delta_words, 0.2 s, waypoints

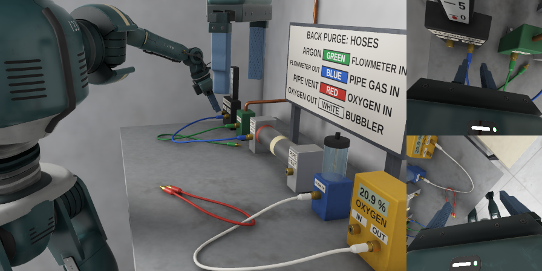R 50 87 528, 0 100 0, -46 0 -89, 110. L 47 347 1413, 41 91 7, 19 0 -98, 29. Base. Camera 1288, 0 31 95, 100 0 0

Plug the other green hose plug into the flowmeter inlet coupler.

R right 0 L up 5 near 41 cw 7 B500500500
